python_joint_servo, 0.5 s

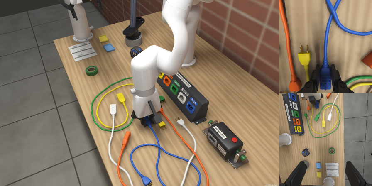R joints 44 -2 1 99 6 78 -3, 389 31 365, 0 13 -99, 73 -68 -9, 89. L joints -34 22 33 130 -30 32 73, 527 337 28, 4 6 -100, 78 -63 0, 27. Camera 1080 622 761, -63 -36 -69, -44 89 -6
right.servo_j([0.776, -0.043, 0.009, 1.723, 0.100, 1.369, -0.047])
right.gripper.move(0.089)
left.servo_j([-0.590, 0.389, 0.572, 2.273, -0.517, 0.550, 1.281])
left.gripper.move(0.027)

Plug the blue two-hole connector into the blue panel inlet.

left.servo_j([-0.655, 0.324, 0.622, 2.327, -0.499, 0.502, 1.125])
left.gripper.move(0.000)
